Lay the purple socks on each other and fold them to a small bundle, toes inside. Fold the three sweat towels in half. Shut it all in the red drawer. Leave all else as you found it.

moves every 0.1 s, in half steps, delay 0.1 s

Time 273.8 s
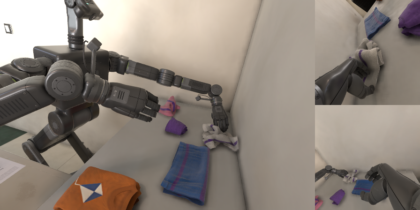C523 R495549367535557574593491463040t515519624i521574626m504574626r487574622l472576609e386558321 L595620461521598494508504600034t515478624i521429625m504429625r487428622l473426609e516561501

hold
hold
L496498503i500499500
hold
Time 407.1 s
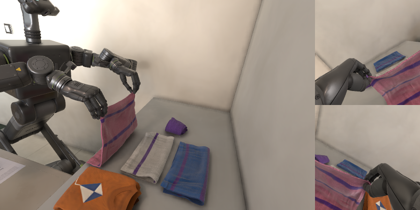C523 R457569384542590509588461473000t517543623i522558626m504557625r487551622l472553609e352549340 L476569446532591472412539527000t516454622i522440626m504449623r487449622l472447609e456558540

hold
hold
hold
hold
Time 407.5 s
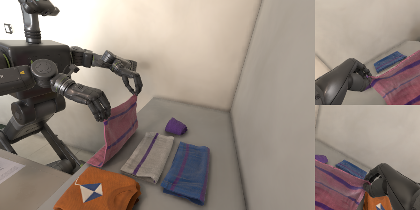C523 R458570384543590508588460473000t517543623i522558626m504557625r487551622l472553609e352549340 L477570445532590472412540527000t516454622i522440626m504449623r487449622l472447609e456559540

hold
hold
hold
R510504498 L510504496
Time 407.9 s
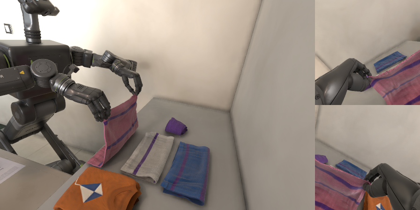C523 R458570384543590508588460473000t517543623i522558626m504557625r487551622l472553609e352549340 L477570445532590472412540527000t516454622i522440626m504449623r487449622l472447609e456559540

R521512494500500498500e513502504 L521512494498500498500
R529518493 L529518491497500496500
R529516493499500496500 L529518493
R527516493499500496500 L527516493499500496500
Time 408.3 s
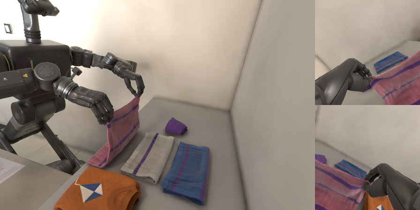C523 R463573382544589508587459473000t517543623i522558626m504557625r487551622l472553609e355550341 L482573444534590471413541527000t516454622i522440626m504449623r487449622l472447609e455561540

R525516492499500496500 L525516494499500496500
R525516492499500496500 L525516492499500496500
R527518491 L527516491
R527518491497500496500 L527516491499500496500
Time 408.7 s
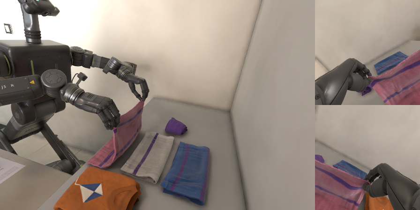C523 R469576381546588508586457473000t517543623i522558626m504557625r487551622l472553609e358553343 L488576442535589471414543526000t516454622i522440626m504449623r487449622l472447609e455563540

R525518494 L525518494
R525516494499500496500 L523518494497500496500
R523514492499500496500 L523516492497500496500
R523516492 L523516492
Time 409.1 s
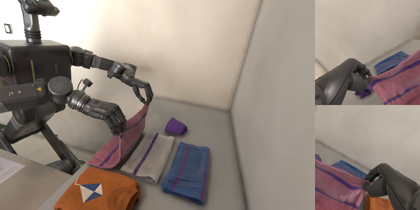C523 R474580379548588507586455474000t517543623i522558626m504557625r487551622l472553609e361556344 L493580440537588470415545526000t516454622i522440626m504449623r487449622l472447609e455566539

R523516492499502496500 L523516494500500498500
R521516494 L521516494500500498500
R521514494 L521514494
R519514495500500498500e514502508 L519514493499500496500
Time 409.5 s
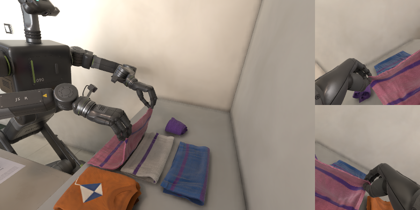C523 R479584377549587507585454473000t517543623i522558626m504557625r487551622l472553609e364558346 L498584439538587470415546526000t516454622i522440626m504449623r487449622l472447609e455567538

R519514493 L519514495
R519512495 L519514495
R517514495498500498500 L519514495498500498500
R517514495 L517514495
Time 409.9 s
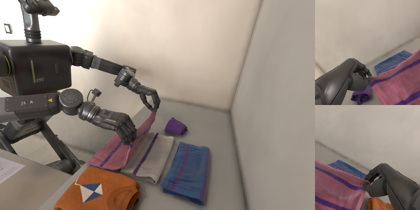C523 R484587376550586506584453474000t517543623i522558626m504557625r487551622l472553609e366559348 L503587437539587470416547526000t516454622i522440626m504449623r487449622l472447609e454569537

R517514495499500496500 L515512495
R515512495 L515512495500500498500
R515512493 L515512495
R513510496 L515512495500500498500
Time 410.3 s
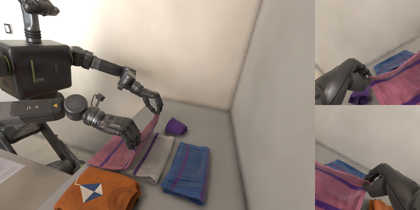C523 R487591375551586506584452474000t517543623i522558626m504557625r487551622l472553609e368561349 L506590436540586469416548526000t516454622i522440626m504449623r487449622l472447609e454570536

R513510496500500498500 L513510496500500498500
R513510496 L511510496e503500493
R513510496 L511508496500500498500
R512510498498500498500 L511508496
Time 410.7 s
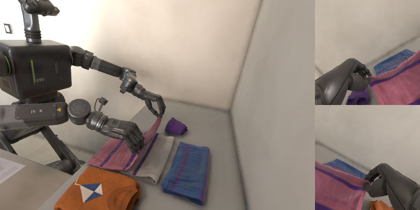C523 R491593374552585506583451474000t517543623i522558626m504557625r487551622l472553609e371563351 L509593435541586469417549526000t516454622i522440626m504449623r487449622l472447609e454571535

R510508498 L511508496500500498500
R510506496500500498500 L510508498
R508506497 L508508499
R504504499 L504504499
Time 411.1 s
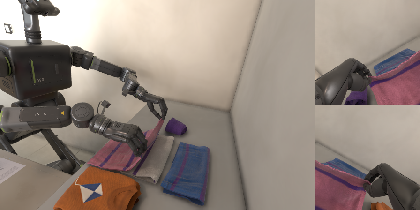C523 R493595373553585506583450474000t517543623i522558626m504557625r487551622l472553609e372564352 L512595434542585469417550526000t516454622i522440626m504449623r487449622l472447609e454572534

hold
hold
hold
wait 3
R490498500 L490498500500498498500
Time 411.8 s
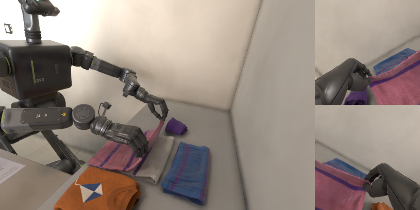C523 R494596373553585506583450474000t517543623i522558626m504557625r487551622l472553609e372565352 L512596434542585469417550526000t516454622i522440626m504449623r487449622l472447609e454572533

R484496499498500500500 L482496501
R478496500496502501500 L476496500
R476496500 L474496500502498500500
R474498500496502501500 L472500501
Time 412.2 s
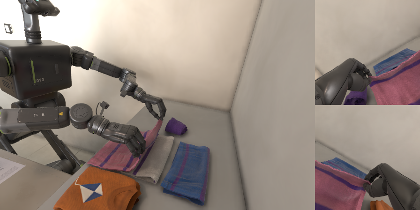C523 R490596373553585504583450475000t517543623i522558626m504557625r487551622l472553609e370565351 L509596434543585470417550524000t516454622i522440626m504449623r487449622l472447609e454573534

R473498498 L469498499504498499500
R470500501496500501500e482494489 L467498499
R468500501496500503500 L465498500504498499500
R468498501496502503500 L465500500
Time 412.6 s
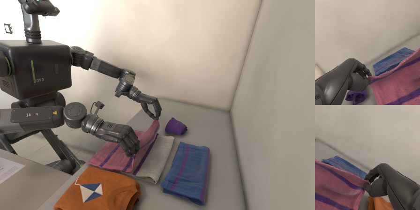C523 R484596373552585501583450476000t517543623i522558626m504557625r487551622l472553609e365564348 L503596434544586472417550525000t516454622i522440626m504449623r487449622l472447609e453574533

R468498501496502501500 L466500502502496500500
R466500504494502501500 L464498502504496497500e501500496
R466498506 L464498504
R467498508496500503500 L465498506502498500500
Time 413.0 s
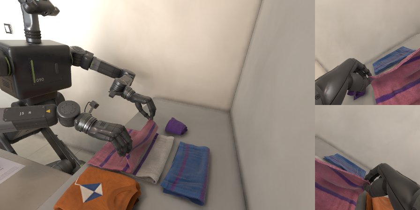C523 R478596373551586498583450476000t517543623i522558626m504557625r487551622l472553609e361565346 L496596435545586475417551524000t516454622i522440626m504449623r487449622l472447609e453574532

R466500506496500503500 L465500508502498502500
R465504508 L465502508
R465506508500500502500 L465506508
R465508510 L465510510500500502500
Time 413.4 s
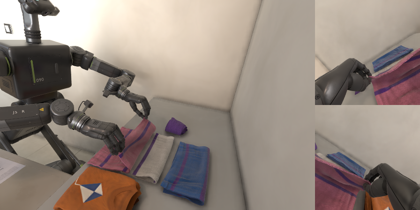C523 R471597374550587497584451477000t517543623i522558626m504557625r487551622l472553609e356566345 L489597436545586476417550523000t516454622i522440626m504449623r487449622l472447609e453576533

R467510512500500502500 L465512510
R467514512 L467512512500500502500
R467514512500500502500 L467514510e497506505
R469514509 L469516511502500502500
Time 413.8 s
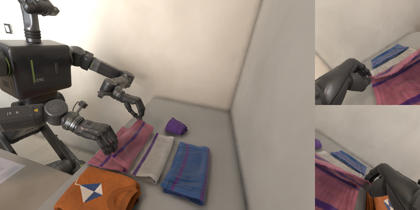C523 R465600376549587497584452476000t517543623i522558626m504557625r487551622l472553609e352567344 L483600438544587476416549524000t516454622i522440626m504449623r487449622l472447609e451578534

R469514509500500502500e483500495 L471516509502500502500
R471514509501500504500 L473514509501500504500
R473512509 L473514509
R475514508 L475514508500500502500
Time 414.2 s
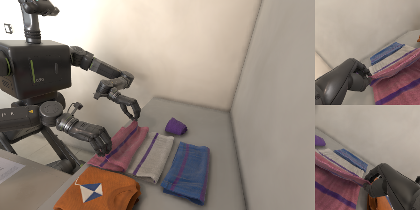C523 R459603378547588497585453476000t517543623i522558626m504557625r487551622l472553609e349568343 L477603440542588477415547524000t516454622i522440626m504449623r487449622l472447609e450580535

R477514508500500502500 L477514508500500502500
R479514506 L479512508
R481512507500500502500 L481512507500500502500
R483512507500500502500 L483512505
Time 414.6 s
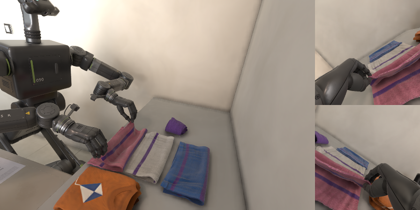C523 R455606379547588498586454476000t517543623i522558626m504557625r487551622l472553609e346569342 L473606441541588477415546524000t516454622i522440626m504449623r487449622l472447609e449582536

R485512505 L483512505502500502500
R485512505500500502500 L485512505
R487510504500500502500 L487510504500500502500
R487508504 L487510504
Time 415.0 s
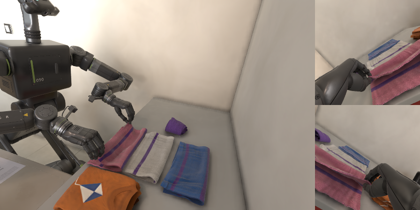C523 R453609380545589498586456476000t517543623i522558626m504557625r487551622l472553609e344570342 L470609442540589478414545524000t516454622i522440626m504449623r487449622l472447609e448584536

R489508504 L489508504500500502500e500500500
hold
hold
hold
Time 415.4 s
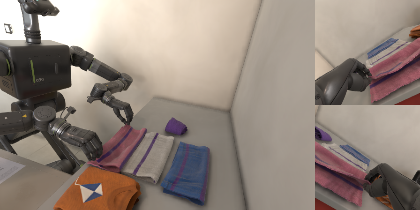C523 R451610380545589498586456476000t517543623i522558626m504557625r487551622l472553609e343571342 L469610442539589478414544524000t516454622i522440626m504449623r487449622l472447609e448584536

hold
L498498502
hold
R499498504
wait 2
R500496500 L500498502
hold
R498498500 L498498502
R494500503 L495500505
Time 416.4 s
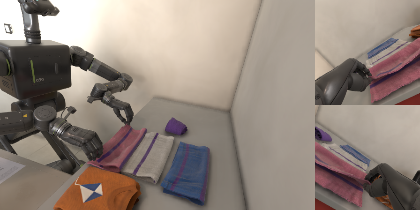C523 R451610380545589498586456476000t517543623i522558626m504557625r487551622l472553609e343571342 L469610442539589478414544524000t516454622i522440626m504449623r487449622l472447609e448584536

R493500505 L493502507
R491500506 L490502510
R489502506 L488502512
R487504506 L488504512
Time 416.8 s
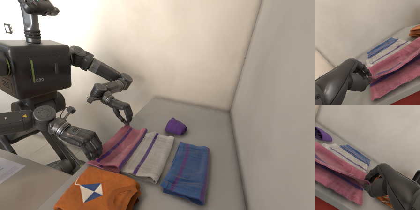C523 R450611381545589498586456476000t517543623i522558626m504557625r487551622l472553609e342571342 L468611444539589478414544524000t516454622i522440626m504449623r487449622l472447609e448584537

R487506508 L488506512
R487508508 L488508510
R489508506 L488508510
R489508506 L489510508
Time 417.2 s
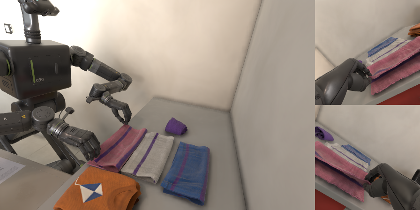C523 R448612382545589498586456476000t517543623i522558626m504557625r487551622l472553609e341573343 L465612446539589478414544524000t516454622i522440626m504449623r487449622l472447609e446585539

R491508506 L491510508
R490510504 L491510506
R492508503 L493510505
R494510501e500498498 L494510503
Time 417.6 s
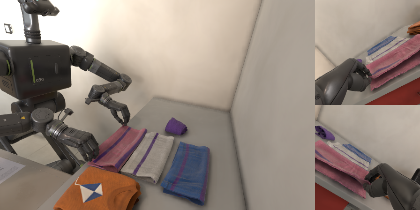C523 R446615383545589498586456476000t517543623i522558626m504557625r487551622l472553609e340574343 L464615447539589478414544524000t516454622i522440626m504449623r487449622l472447609e445587540

R494510501e500498498 L494510503
R496508501 L496508501
R496504501 L496506501e500498500
Le502496500
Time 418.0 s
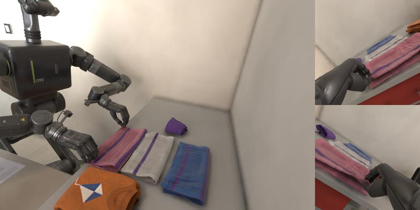C523 R446617383545589498586456476000t517543623i522558626m504557625r487551622l472553609e340574343 L463617447539589478414544524000t516454622i522440626m504449623r487449622l472447609e445587540

L498500502
hold
R498498502
hold
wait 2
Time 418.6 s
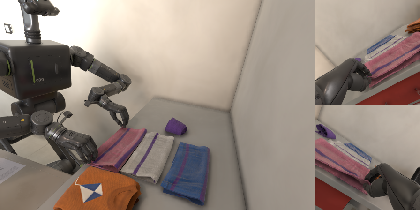C523 R445617383545589498586456476000t517543623i522558626m504557625r487551622l472553609e340574343 L463617447539589478414544524000t516454622i522440626m504449623r487449622l472447609e445587540

Rt501515493i499487495r500501500 Lt501487494i498515495r500499500l500499500
Rt500507497i499491497m500496499r500503500l500503500 L498498500t500495498i498511497m500498501r500497500l500497500
Rt498497501i499497499m500499500r500506500l500506500 Lt499506501i499505498m500495502r500494500l500494500
Rt498494501i499499499m499500500r500506500l500506500 Lt500510502i499503499m500495502r500494500l500494500
Rt498492502i499501500m500502500r500505500l500506500 L496498503t500511502m500495501r500494500l500494500
R496496501t499493501i500502500r500503500 Lt501509502m500497501
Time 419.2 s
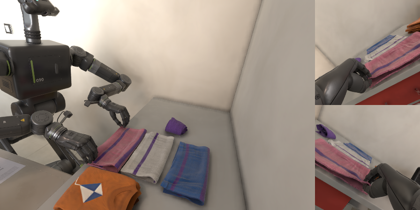C523 R445617383545589498586456476005t515537624i521557625m504557625r487557622l472559609e340574343 L463617447539589478414544524005t515462624i521442626m504443625r487443622l473441609e445587540

Ri500503500m500503500r500503500l500503500 L496498503i500498500m500497501r500497500l500497500
R496496503t500498500 L496498501t500502500m500498500
R496498503t500498500i500503500m500503500r500503500l500503500 L496496501t500501500i500497500m500497500r500497500l500497500
R494498503i500502500m500502500 L494496503i500498500l500498500
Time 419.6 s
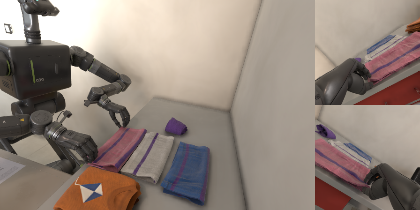C523 R445617384545589498586456476012t515533625i521560625m504560625r487560622l472562609e339574343 L462617447539589478414544524012t515467625i521440626m504440625r487440622l473438609e445587540

R494496501t500498500i500503500m500503500r500503500l500503500 L494496503t500502500i500497500m500497500r500497500l500497500
R494496503 L494496503
R494496503t501497500i500503500m500503500r500503500l500503500 L494496503t500503500i500496500m500497500r500497500l500497500
R492496503 L492496503
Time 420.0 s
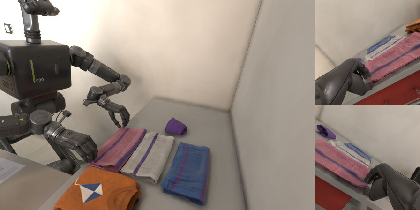C523 R444617384545589498586456476017t515531625i521563625m504563625r487563622l472566609e339574343 L461617447539589478414544524017t515469625i521437625m504437625r487437622l473434609e445587540

R492496503t500496500i500503500m500503500r500504500l500503500 L492496503t500503500i500497500m500496500r500497500l500497500
R492496503 L492496503i500498500
R490496504i500503500m500503500l500502500 L490496504t500503500i500498500m500497500r500497500l500497500
R489494504t500499500 L489496506r500498500
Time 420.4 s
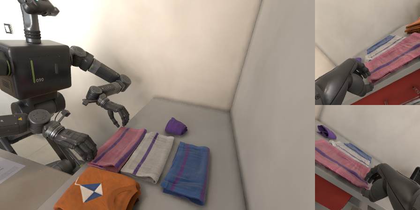C523 R442616384545589498586456476024t515527625i521566625m504566625r487567622l472568609e337574342 L460617448539589478414544524023t515472625i521434625m504434625r487433622l473431609e445588540

R485494507t500498500i500502500m500502500r500501500l500502500 L485494507t500502500i500498500m500498500r500498500l500498500
R483494509 L481494509m500499500
R481494509t500498500i500501500m500501500r500502500l500502500 L479494510t500502500i500498500m500499500r500499500l500499500
R479494510i500501500m500501500 L479494510m500499500r500499500l500499500
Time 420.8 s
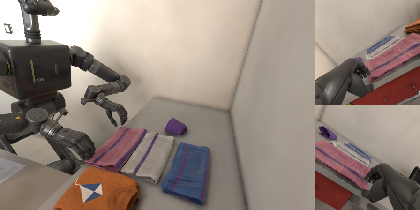C523 R439615385545589498586456476028t515526625i521568625m504568625r487568622l472570609e336573342 L457616449539589478414544524027t515474625i521432625m504432625r487431622l473430609e444589540

R481492507500500502500t500498500i500502500m500502500r500502500l500502500 L483492509t500502500i500498500m500498500r500498500l500498500
R487492506 L487490508500500502500
R491486506503500504500t500498500i500502500m500502500r500502500l500502500 L493488505501502504500t500502500i500498500m500498500r500498500l500498500
R493482505505502505500 L497484507501502506500e509482505
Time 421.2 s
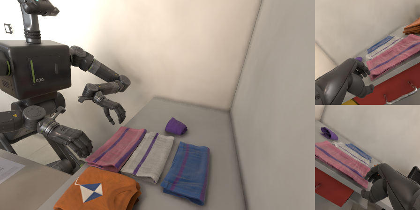C523 R437614387544590498587457475031t514524625i521570625m504570625r487570622l472572609e334573342 L454614451538590478413543525031t515476625i521430626m504430625r487430622l473428609e444589541

R495476505505502505500t500498500i500502500m500502500r500502500l500502500 L499478508503504508500t500503500i500498500m500498500r500498500l500498500
R495474507503502506500 L500472510504504510500
R497472507503502506500t501498500i500502500m500502500r500502500l500502500 L502470510504504510500i500498500m500498500r500498500l500498500
R499468506503500506500 L502466510501502508500
